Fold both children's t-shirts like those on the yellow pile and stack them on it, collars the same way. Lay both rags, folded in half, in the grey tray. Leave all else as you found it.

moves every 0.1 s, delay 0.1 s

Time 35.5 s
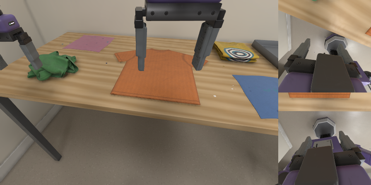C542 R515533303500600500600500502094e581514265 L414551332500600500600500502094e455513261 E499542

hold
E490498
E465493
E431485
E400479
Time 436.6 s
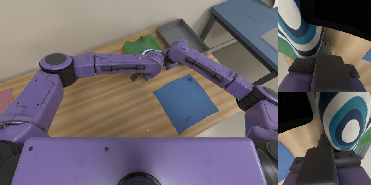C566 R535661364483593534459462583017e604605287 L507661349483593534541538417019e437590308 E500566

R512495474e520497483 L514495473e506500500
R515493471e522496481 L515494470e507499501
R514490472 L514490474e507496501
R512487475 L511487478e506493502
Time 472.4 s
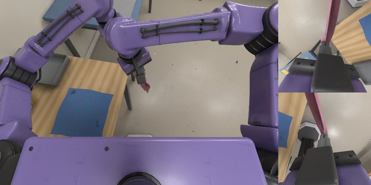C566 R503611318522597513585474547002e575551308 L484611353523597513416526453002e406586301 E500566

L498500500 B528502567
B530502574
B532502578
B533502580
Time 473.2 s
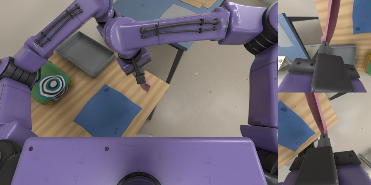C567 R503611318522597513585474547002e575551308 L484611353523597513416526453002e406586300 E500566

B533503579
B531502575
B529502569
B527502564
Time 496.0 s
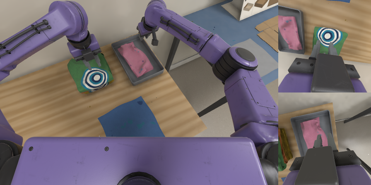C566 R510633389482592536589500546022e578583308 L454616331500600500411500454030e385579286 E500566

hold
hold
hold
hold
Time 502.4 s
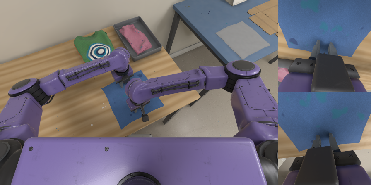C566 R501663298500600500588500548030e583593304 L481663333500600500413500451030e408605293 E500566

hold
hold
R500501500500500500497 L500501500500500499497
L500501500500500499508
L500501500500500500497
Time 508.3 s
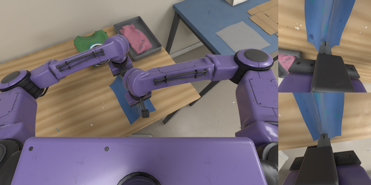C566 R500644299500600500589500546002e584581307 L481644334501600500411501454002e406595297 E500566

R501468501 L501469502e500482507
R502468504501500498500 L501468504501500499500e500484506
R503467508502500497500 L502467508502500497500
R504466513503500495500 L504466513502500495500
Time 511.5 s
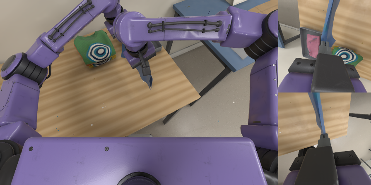C566 R508614326523597512586474545002e579556308 L489614361523597512414526455002e414586304 E500566

hold
hold
B501500500
B509500500
B522500500
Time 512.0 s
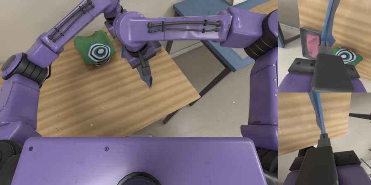C566 R508614326523597512586474545002e579556309 L489614361523597512414526455002e414586305 E500566

L500501503 B538500500
B550500500
B557500501
B558500501
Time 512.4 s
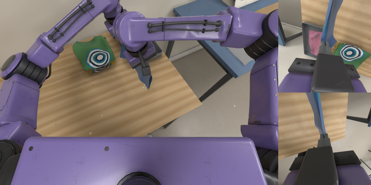C566 R508614326523597512586474545002e579556312 L489614362523597512414526455002e414586308 E500566

B554500501
B546500500
B533500500
B517500500
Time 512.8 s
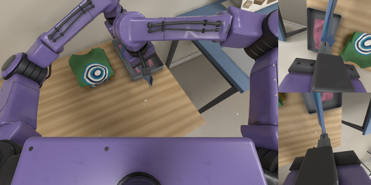C567 R508614326523597512586474545002e579556309 L489614361523597511414526455002e414586305 E500566

hold
hold
hold
hold
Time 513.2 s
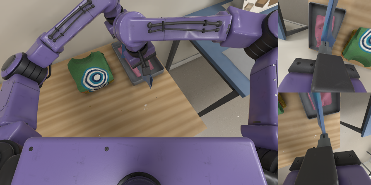C566 R508613327523597512586474545002e579556309 L489613362523597512414526455002e414586305 E500566

hold
hold
L500499499
hold
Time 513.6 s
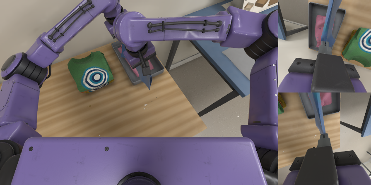C567 R508614326523597512586474545002e579556308 L489614361523597512414526455002e414586304 E500566

hold
hold
hold
hold
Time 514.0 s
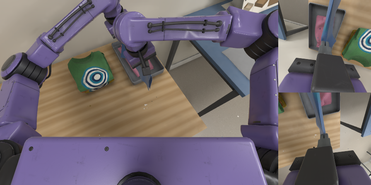C566 R508614326523597512586474545002e579556308 L489614361523597512414526455002e414586304 E500566

hold
hold
hold
hold
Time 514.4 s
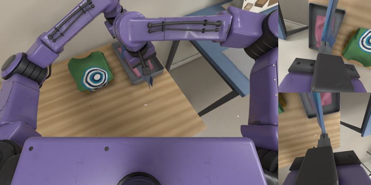C566 R508614326523597512586474545002e579556308 L489613361523597512414526455002e414586304 E500566

hold
hold
hold
hold
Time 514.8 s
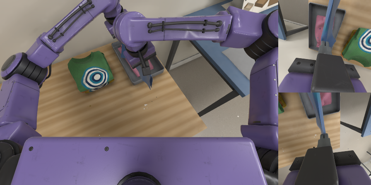C566 R508614326523597512586474545002e579556308 L489614361523597512414526455002e414586304 E500566

hold
hold
hold
hold
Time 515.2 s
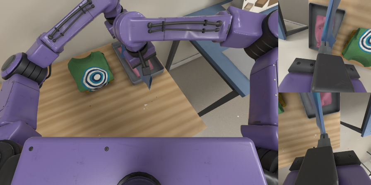C566 R508614326523597512586474545002e579556308 L489614361523597512414526455002e414586304 E500566

hold
hold
hold
hold
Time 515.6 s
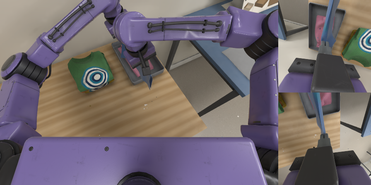C566 R508614326523597512586474545002e579556308 L489614361523597512414526455002e414586304 E500566

hold
hold
hold
hold
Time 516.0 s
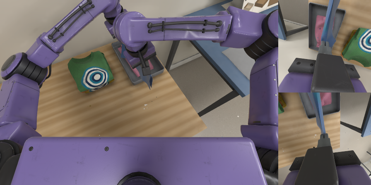C566 R508614326523597512586474545002e579556308 L489614361523597512414526455002e414586304 E500566

hold
hold
R506500517501500497500 L506501517502500497500
R512501534503500493500e494503502 L513502535504500494500
R517503548504500491500 L517504548505500491500
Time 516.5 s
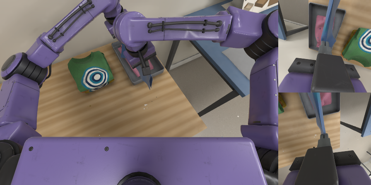C566 R509614329524596513585473545002e578556309 L490614364525596513415528455002e417586305 E500566

R518505552505500490500 L519505552505500490500e532506507
R518506550505501489500 L518506550506500490500e530503507
R517506546506501489500 L517507546506500490500e527497507
R516507543506500489500 L516508543507500490500
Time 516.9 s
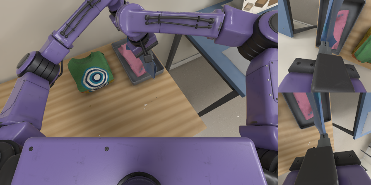C567 R514615344534592516582462543002e574558309 L495615379534592516418538457002e427587307 E500566

R516509541506500490500 L515509542507500490500
R515512540505499490500e487514503 L515511541506500490500
R515514538505500491500e487517503 L514513538506500490500
R513515532505500491500 L513514532506499490500e524494504
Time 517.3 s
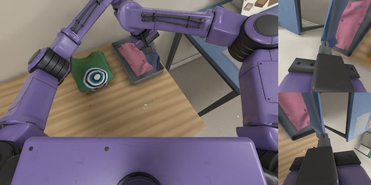C566 R519618356543588521578452540002e571560310 L500618391543588521422548460002e433585309 E500566

R512515525506500491500 L511515525506499491500
R510516516505499493500 L510515517505499493500
R509516510503499495500 L509516511
R508517505 L508517506
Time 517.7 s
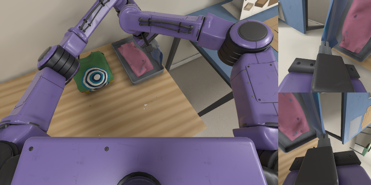C566 R523623365551582526573443537002e567565311 L504623400551582526427557462002e440584309 E500566

R508518503 L507517504501500499500
R506517502501500499500e502512500 L505516503e507502498
R504516501 L503515502501500499500e509504500
R500514500 L500513501
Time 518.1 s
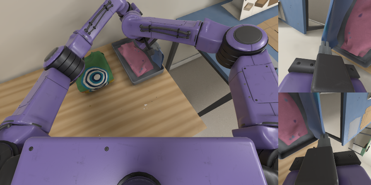C566 R525629367553580527571441537002e568569311 L506629402553580527429559463002e445584309 E500566

R497511499500500500500 L497512499500500500500
R494510497 L494511497
R491509495 L491509495
R489509494499500501500 L488508494499500501500
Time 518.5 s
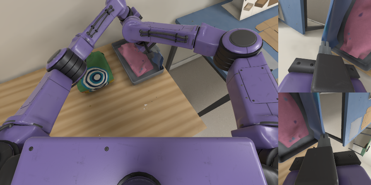C566 R524633366553580527571440537002e566571311 L505633402553580527429560463002e444587309 E500566

R487508493e492508500 L487509493
R486509492 L485509492499500501500
R484509491499500502500 L485510492499500501500
R483510491 L483510491499500502500
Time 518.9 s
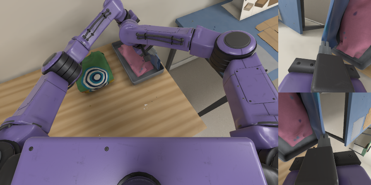C566 R520635364552581526572441538002e563573311 L501635399552581527428559463002e437590308 E500566

R481510490499500502500 L481510490
R481511490499500502500 L480511490499500502500
R482511490 L481511490
R487508493 L487508493
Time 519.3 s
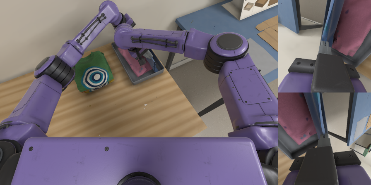C566 R514639361551582525573443538002e559574311 L495639396550582526427557462002e430593306 E500566

hold
L498502498500500501500
hold
R500500499 L500500500
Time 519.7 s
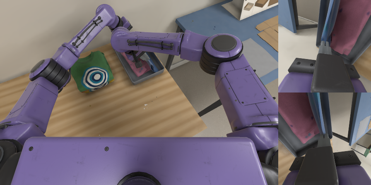C566 R512640360550583525573444538002e558574311 L493640395550583526426556462002e428594306 E500566

hold
hold
hold
hold
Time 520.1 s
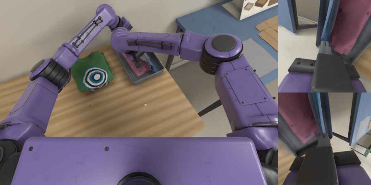C566 R512640360550583525573444538002e558574311 L493640395550583526426556462002e428594306 E500566

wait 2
R495504497500500501500 L495504498499500501500
R490508494499500502500e494508499 L490508495
R486512492499500503500 L486512493499500502500e491508495
R484513492498500503500 L484514492499500502500
R484514492499500503500 L484514492499500503500
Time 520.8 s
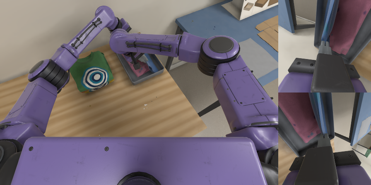C566 R509643358548584525575446539002e556577310 L490643393548584525425554461002e426596304 E500566

R484515491499500503500 L484515492498500503500
R484516491499500503500 L484515492498500503500
R484517491498500503500 L484517491498500503500
R484517491 L484517491499500503500
